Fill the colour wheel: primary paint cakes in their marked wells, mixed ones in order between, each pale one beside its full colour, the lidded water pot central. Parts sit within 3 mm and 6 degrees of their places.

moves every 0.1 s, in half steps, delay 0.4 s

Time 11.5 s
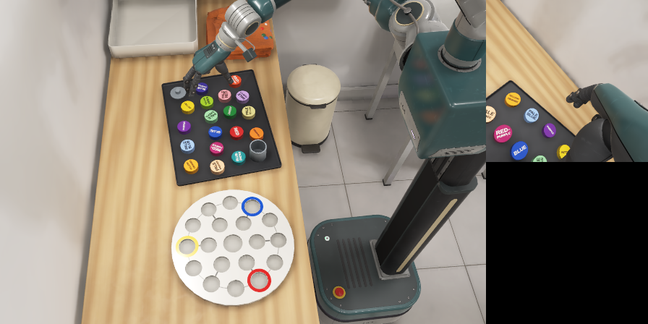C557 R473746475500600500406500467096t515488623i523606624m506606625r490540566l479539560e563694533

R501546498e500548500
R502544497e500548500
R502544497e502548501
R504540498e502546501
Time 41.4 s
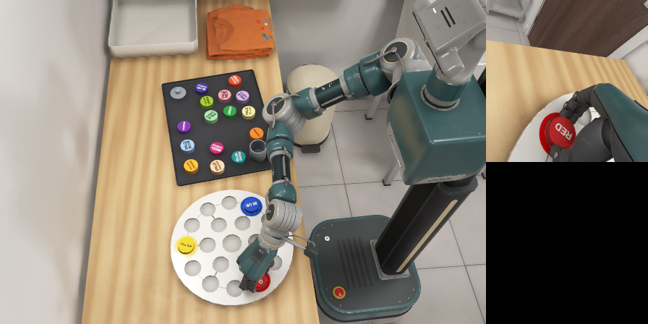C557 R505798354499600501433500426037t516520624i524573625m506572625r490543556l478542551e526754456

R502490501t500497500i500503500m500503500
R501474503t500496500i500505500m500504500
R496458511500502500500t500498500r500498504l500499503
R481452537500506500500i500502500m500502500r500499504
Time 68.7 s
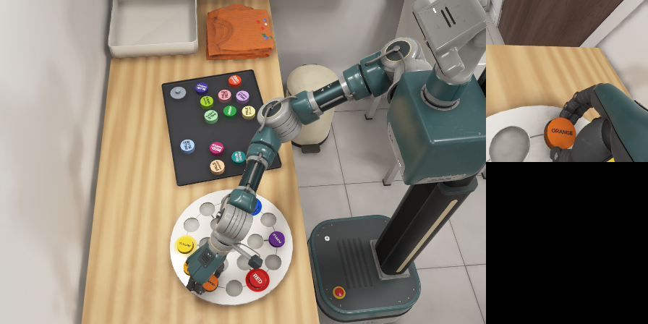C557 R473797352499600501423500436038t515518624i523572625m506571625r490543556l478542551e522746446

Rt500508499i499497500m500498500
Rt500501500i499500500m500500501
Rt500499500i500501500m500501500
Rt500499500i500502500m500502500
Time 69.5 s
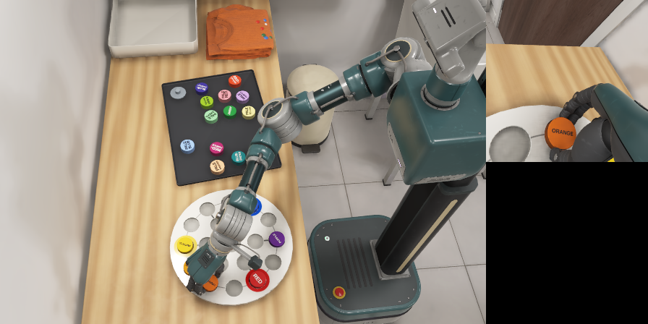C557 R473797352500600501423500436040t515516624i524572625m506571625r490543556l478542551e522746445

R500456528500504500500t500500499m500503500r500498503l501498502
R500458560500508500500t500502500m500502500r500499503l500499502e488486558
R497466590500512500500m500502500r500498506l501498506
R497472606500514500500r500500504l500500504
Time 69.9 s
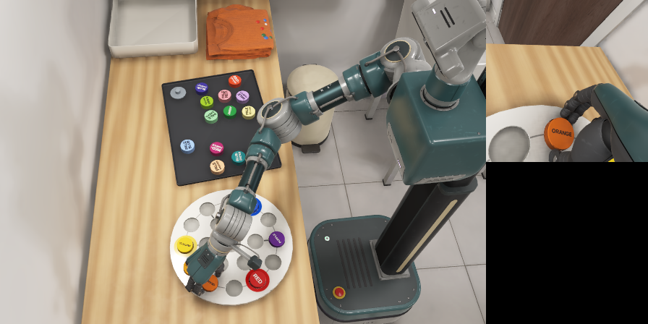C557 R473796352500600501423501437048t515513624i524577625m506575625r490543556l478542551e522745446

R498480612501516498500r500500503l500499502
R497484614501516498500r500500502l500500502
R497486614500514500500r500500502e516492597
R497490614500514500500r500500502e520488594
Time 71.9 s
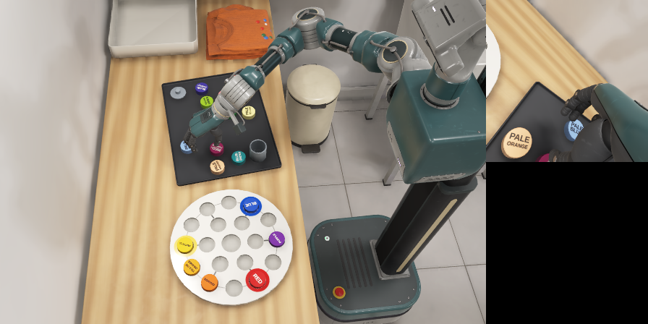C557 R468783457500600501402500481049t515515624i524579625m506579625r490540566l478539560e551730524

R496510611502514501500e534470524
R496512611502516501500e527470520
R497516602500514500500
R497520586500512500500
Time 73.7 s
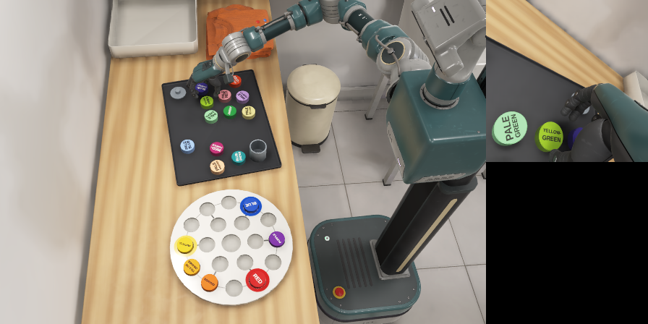C557 R465792509500600501400500505049t515515624i524579625m506579625r490540566l478539560e566721534

hold
hold
hold
hold
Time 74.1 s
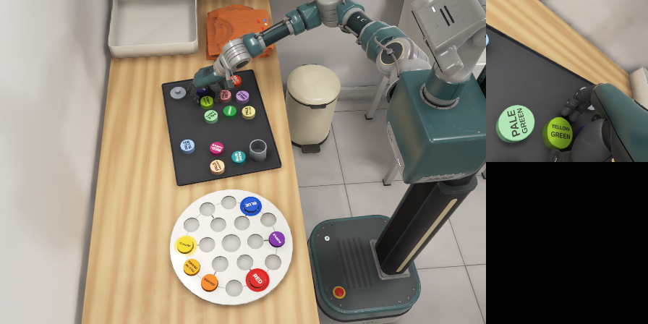C557 R465798509500600501400500505049t515515624i524579625m506579625r490540566l478539560e565723533

hold
R503496499
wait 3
Rt500503500i500497500m500497500
R501500498t500505500i500495500m500495500
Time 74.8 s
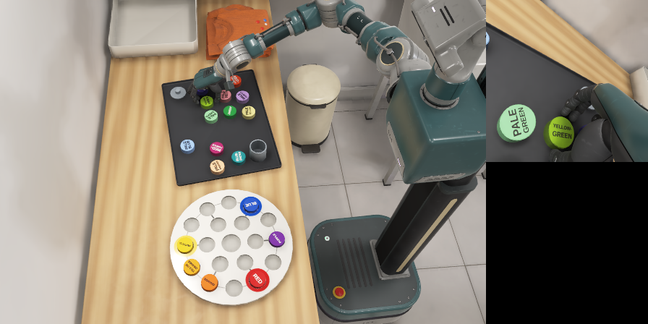C557 R465798509500600501400500505049t515515624i524579625m506579625r490540566l478539560e565723533

Rt500505500i500495500
R502502497t500504500i500495500m500495500
Rt500499500i501500500m500495500
Rm500495500
R503484499t500505500i500498500m500500499
R503464495t501512498i499495499m500499499r500500497l500501498
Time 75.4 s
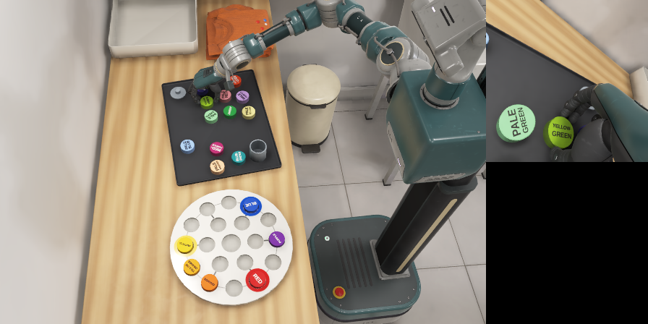C557 R465798509500600501400500505040t515518624i524574625m506574625r490540566l478539560e565723533

R500450472500498500500t500511498l501500497
R500452444500494500500i499495499m500496499r500500497l501501497
R497460417500490500500t501509499i499494499r500500497l501501497
R495466400500488500500r500500497
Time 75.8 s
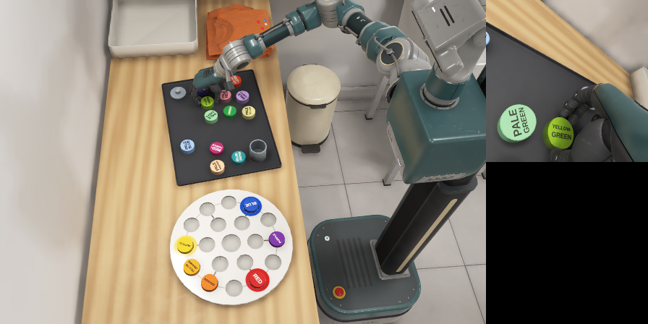C557 R465797509500600501400500505039t515518625i524574625m506572625r490540566l478539559e566722534

R495476389500488500500r500500497l500500498
R495480389500486500500t501510498r500500497l500500498
R495484389500486500500m500495499l500500498
R497486390500488500500t500511498i499493499r500501497l500501498e451522465
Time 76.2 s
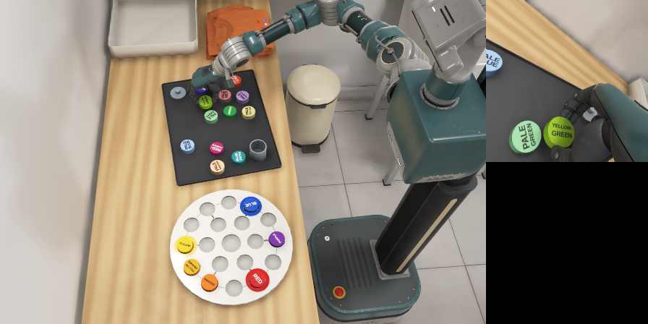C557 R465788497500600500400500501038t515520624i524574625m506572625r490540562l479540555e562723532

R496488387500488500500l500501498
R495490389500488500500
R495494389500486500500r500501499l500501499
R495494389500486500500t501512498
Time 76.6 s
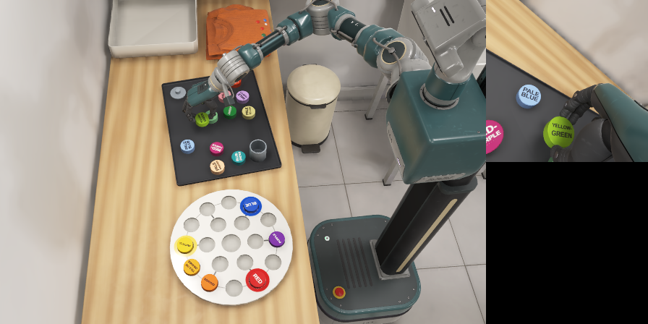C557 R463785475500600501400500492037t515520624i524574625m506572625r490540559l479540553e554729526

R495496389500488500500r499502499
R495498389500488500500e448518438
R495500389500488500500t501513498
R495500389499486502500
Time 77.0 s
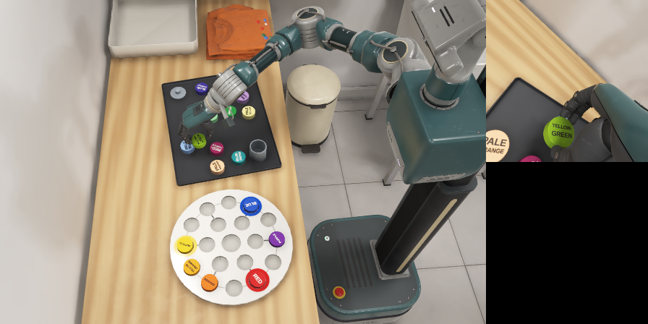C557 R462783453500600501401500483037t515520624i524573625m506572625r490541556l478542551e543734516

R495504389499486502500m500494498
R495504389499488502500i499492498
R495510389500488500500e461510420
R497514392500488500500
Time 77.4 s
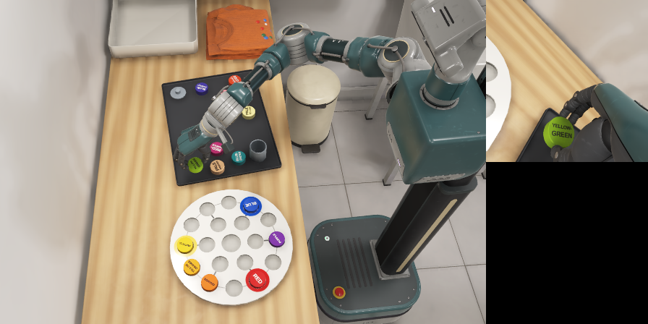C557 R460783431500600501403501475037t515520624i524573625m506572625r490543556l478542551e533738503

R495518407500490500500
R499524426500492500500
R499522453499494502500
R502520476
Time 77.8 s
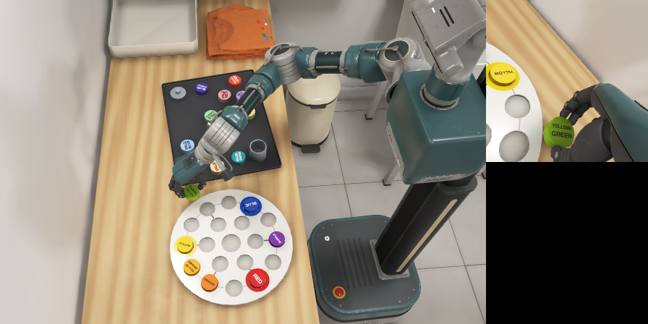C557 R459785409500600501406501466037t515520624i524573625m506571625r490543556l478542551e525740487

R501512494
R502504497
hold
hold
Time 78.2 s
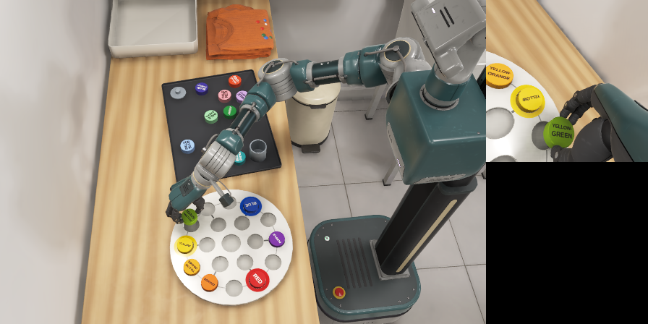C557 R458789396500600501408500461037t515520624i524573625m506571625r490543556l478542551e523743478

hold
R503514499
R503528499
R504532500
R503524499
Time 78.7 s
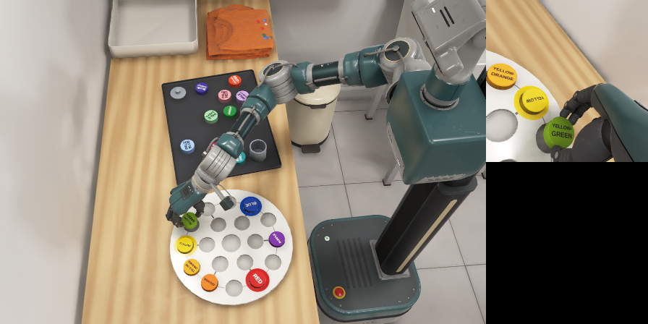C557 R458790395500600501408500461037t515520624i524573625m506571625r490543556l478542551e523743477

R503518499
R503514499i500493499
R500510500t501515497i500494500m500496499
hold
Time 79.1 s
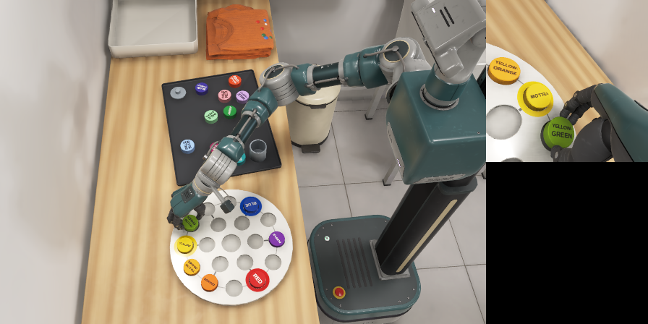C557 R458796395500600501408500461037t515520624i524573625m506571625r490543556l478542551e524746477

hold
hold
hold
Rt501507499i499496499m500497499
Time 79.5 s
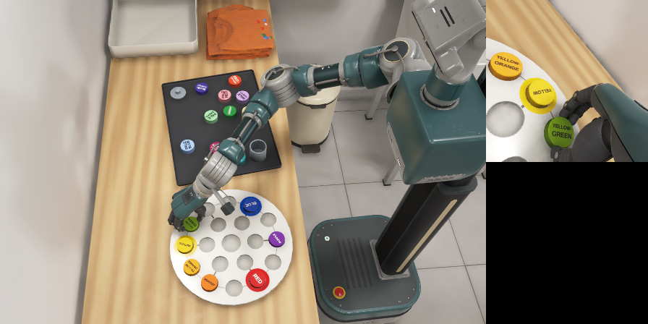C557 R458797395500600500408500461037t515520624i524573626m506571625r490543556l478542551e525747477

Rt500499500i500499500m500499500
Ri500501500m500501500
Rt500499500i500502500m500502500
R503496499t500498500i500503500m500503500
R503488499t500497500i500503500m500503500
R502470504t500496500i500504500m500504500r500499504l500499503
R501456514500502500500e492476518
R502452545500506500500t500499500i499501500m500502500r501497504l501498506
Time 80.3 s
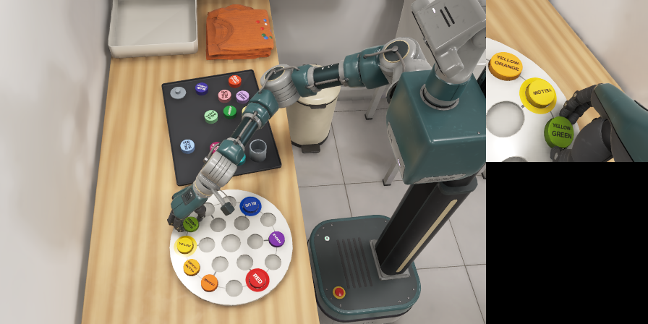C557 R458797395500600501408500461041t515518624i524575626m506574625r490543556l478542551e525747477

R504458578500510500500r500499505l500499503
R505468604500512500500m500501500r500499505l500500503
R504476613501514498500r500500504l500500502
R504482618501514498500
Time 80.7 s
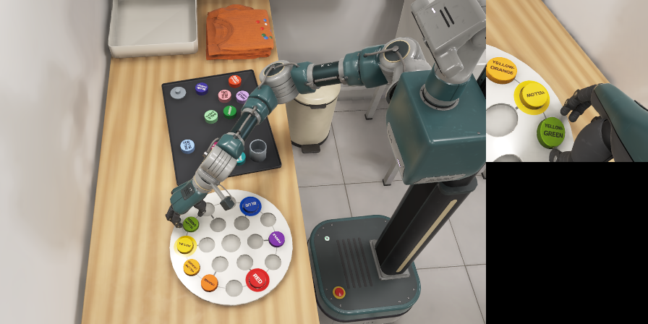C557 R458790399500600500407500462049t515515624i524579626m506578625r490541560l478540555e524743481

R504484618500514500500e540474583
R506488619502514501500r500500501l501500501
R503488619502514501500
R504492618501514498500
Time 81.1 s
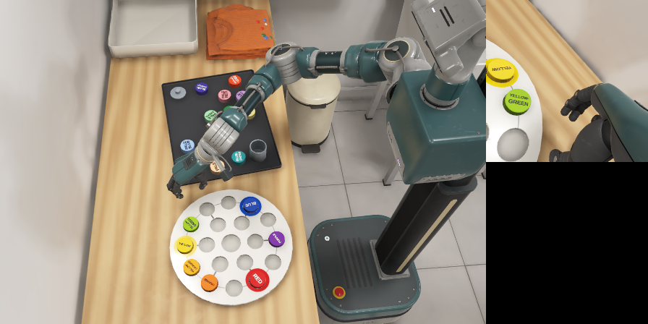C557 R459785421500600500404500471049t515515624i523579626m506579625r490540565l478540558e530740497

R503492619500514500500l500499501
R504496618500516500500
R503496619500516500500
R504498618501514498500
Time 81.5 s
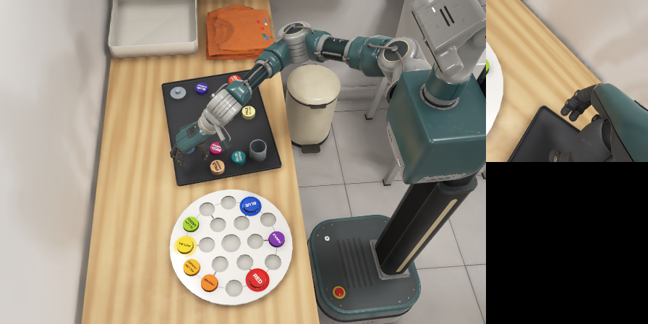C557 R459783446500600501402500480049t515515624i523579626m506579625r490540566l479540559e540735513

R503498619502514501500e549466544
R503500619502514501500e546464540
R505502620500514500500
R503506619500514500500
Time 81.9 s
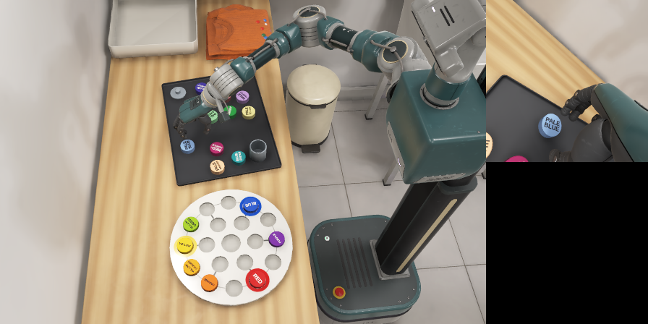C557 R459782470500600500400500491049t515515624i523579626m506579625r490540566l478539560e550730523

R504508618500516500500
R504510618500516500500
R503514615500514500500
R502518600502512501500
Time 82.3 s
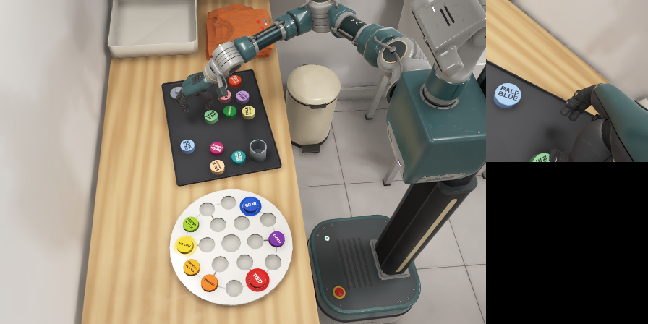C557 R460783494500600500400500500049t515515624i523579626m506579625r490540566l478539560e559723531

R504524578502510501500
R503524548
R502520524500504500500
R502512508
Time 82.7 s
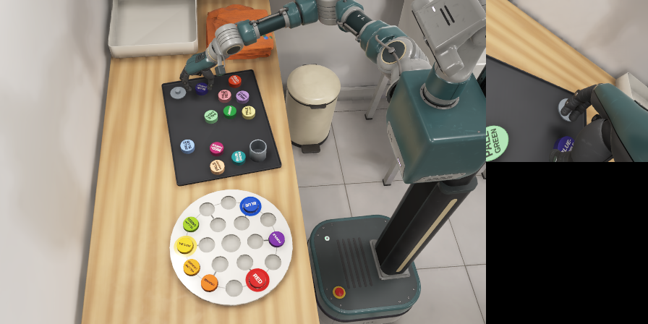C557 R460786517500600500401500510049t515515624i523579626m506579625r490540566l478539560e564721534

hold
hold
hold
R503516495
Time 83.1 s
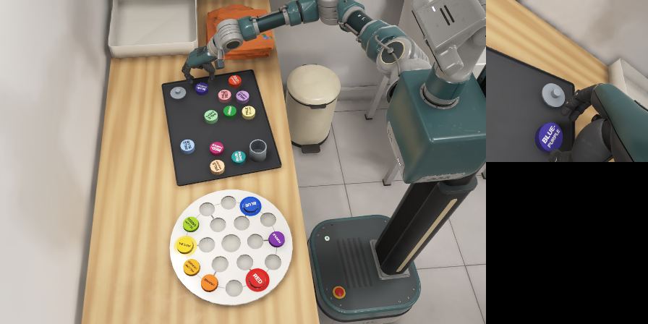C557 R460791524500600500401500514049t515515624i523579626m506579625r490540566l478539560e565722534

R503532495
R505538496
R503528499
hold
hold
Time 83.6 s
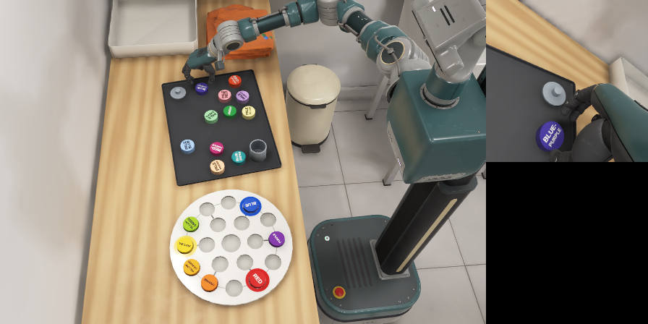C557 R460794524500600500401500514049t515515624i523579626m506579625r490540566l478539560e564723533

hold
R501500498t500503500i500497500m500498500
Rt500505500i500495500m500495500
R502502497t500505500i500495500
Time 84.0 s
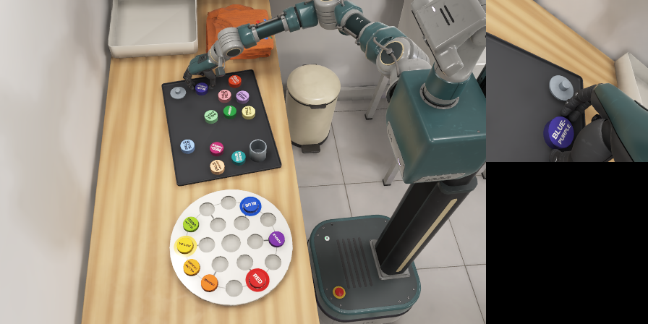C557 R460798524500600500401500514049t515515624i523579626m506579625r490540566l478539560e564724532

R504500498t500505500i500494500m500496500
R504502498t500499500i500499500m500496500
R503498499m500496500
R504482498t501502499i500497499m500501500
R504462493t501509499i500495499m500499500r500500499l501500499
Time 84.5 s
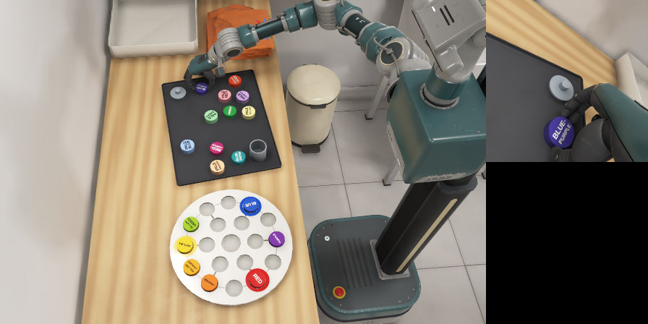C557 R460798524500600500401500514040t515519625i524574626m506574625r490540566l478539560e564725532

R513450469502496501500t501515498i500493499m500497499r500500497l501500497
R525452441500490500500i499493499m500495499
R538462414500486500500t501510499m500496499r500500497l501500497
R544470399500484500500t501511498m500495498r500500497l501501497
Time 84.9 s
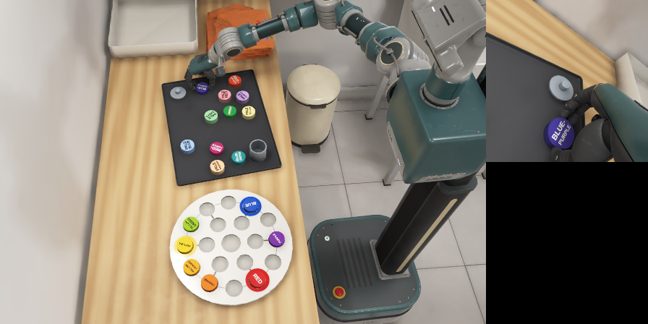C557 R461795524500600500401500514039t515518624i524573625m506573625r490540566l479539560e564723533

R548478389500484500500t501512498i499492499r500500497
R549480387500484500500t501514497i499491498m500495498r500500497l500500498e505492503
R549484387500482500500r500500497l500500498e497494501
R549486387498482499500m500495499l500500498
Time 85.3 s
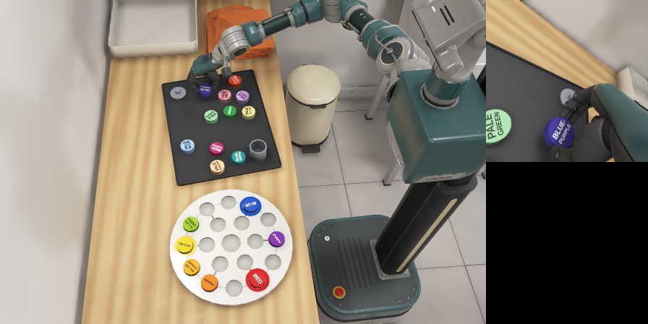C557 R467788509500600501400500506037t515520624i524573626m506572625r490540562l479539556e568720535

R548490389499482497500r500501498l500501498
R548490389499484497500
R550492388500484500500
R550494388500482500500t502514497r499501499l500501499
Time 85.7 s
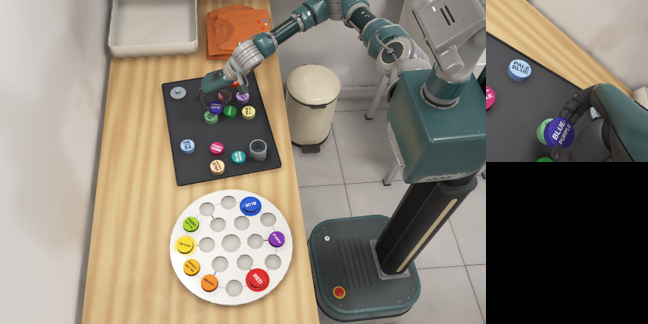C557 R476784487499600501400499494037t514520624i524572625m506572625r490540559l479540553e568719535

R549496387500482500500
R546496388500482500500
R548498389500484500500r500502499
R549498390498484499500
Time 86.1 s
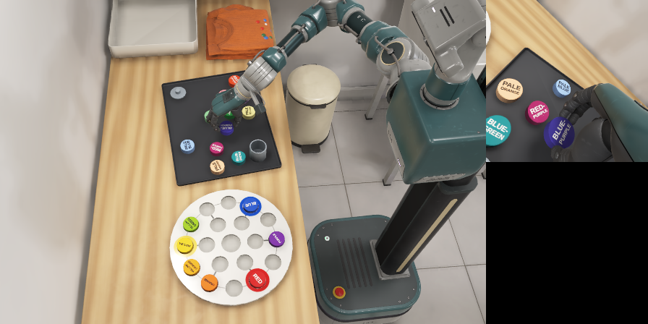C557 R485783465500600501402500482037t514520624i524572625m506572625r490541557l479541551e563724533

R550500388498482499500e453544450
R549502387500482500500e448544442
R546504388500482500500e447546435
R548508389500484500500e450550427
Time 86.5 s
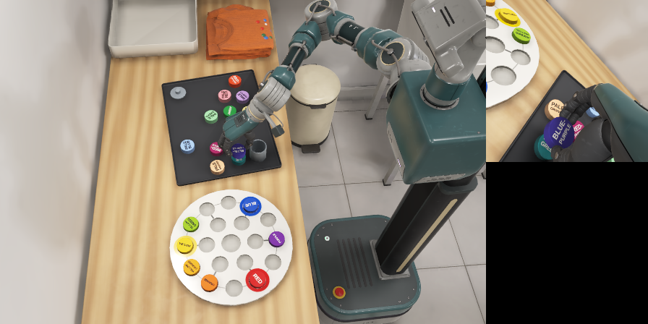C557 R494783443500600501404500471037t515520624i524573625m506572625r490543556l478541551e555733525

R547510391500484500500
R547514393500484500500
R540520406500486500500
R534524425500488500500
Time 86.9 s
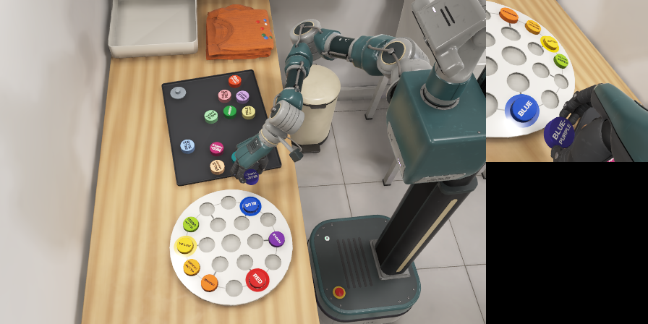C557 R503784421500600501408500460037t515520624i524573625m506572625r490543556l478541551e544743512

R522522453
R512520475500496500500
hold
hold
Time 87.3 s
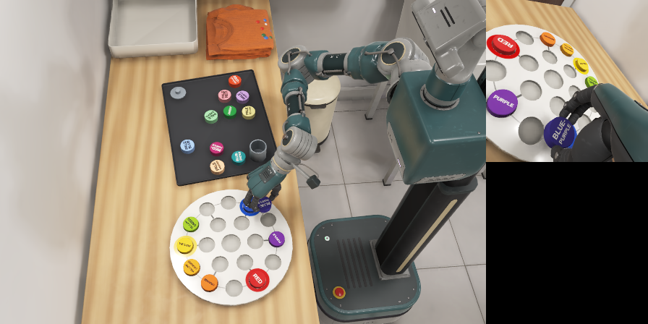C557 R511788402500600501413500451037t515520624i524573625m506572625r490543556l478541551e538752496

hold
hold
hold
R501500498
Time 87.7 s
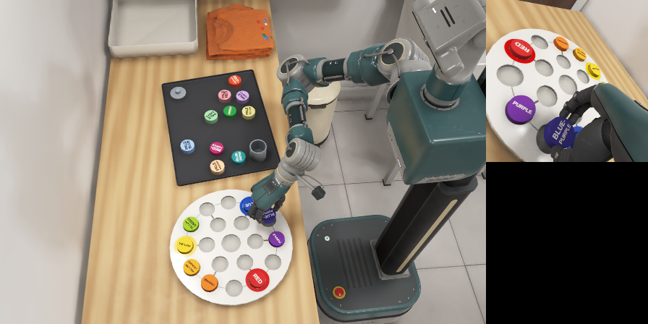C557 R513790399500600501414500449037t515520624i524573625m506572625r490543556l478541551e538754494

R501502498
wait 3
R503514499
R504528500e509504508
R504532500e509504508
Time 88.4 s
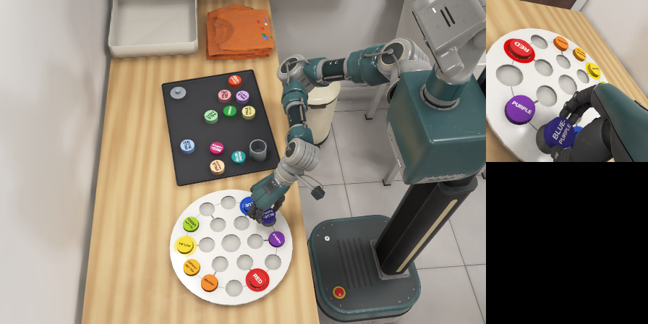C557 R513791399500600501414500449037t515520624i524573625m506572625r490543556l478541551e538754494

R503524499
R503520499
R503516499
hold
hold
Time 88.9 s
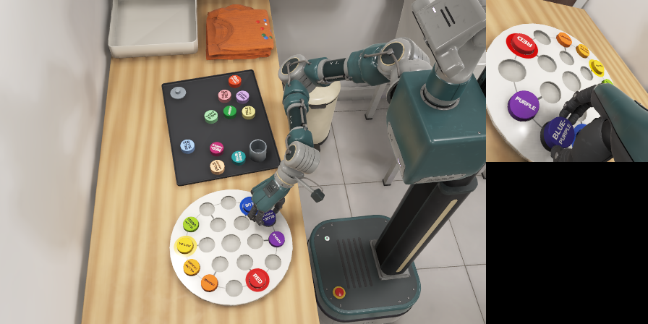C557 R513795399500600501414500449037t515520624i524573625m506572625r490543556l478541551e540755494

hold
R501502498t501508499i499496499m500498499
R501502498500502500500t501500500i500500501m500499500
Rt500499500i500501500m500501500
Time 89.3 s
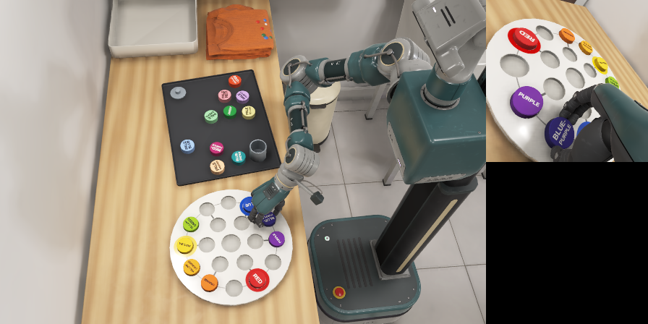C557 R513798399499600501414500449037t515519624i524572625m506571625r490543556l478541551e540756495

Rt500499500i500502500m500502500
R503496499t500499500i500503500m500503500
R503488499500498500500t500498500i500503500m500503500
R501472503t500496500i500504500m500504500
R500460512500502500500t500498500m500504500r500499502l500499502
R494456543502508501500r500498506l500498505
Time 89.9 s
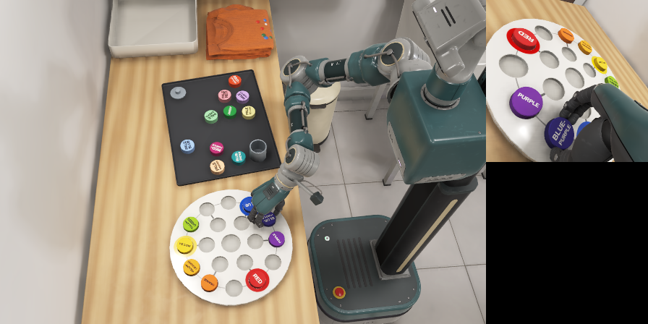C557 R513798399500600501413500450041t515517624i524574625m506573625r490543556l478541551e540756495

R489460572502514501500i500501500r500499505l500499504
R483468598500518500500r500499503e532452585
R482476607500518500500r500500502l501499503e543444594
R482480612500520500500r500500502e553440593
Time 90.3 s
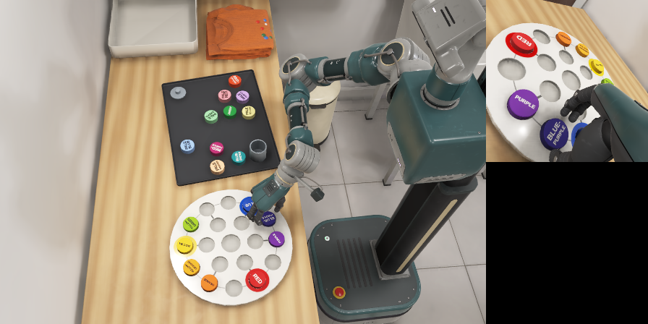C557 R513792401500600501413500450048t515514624i524578625m506578625r490542557l478541552e540753497

R483484610500520500500r500500502l501499503e560440585
R482488612500520500500r500500502e564434581
R480490611502520501500r500500502e567432573
R479492613502520501500l500501501e569428565
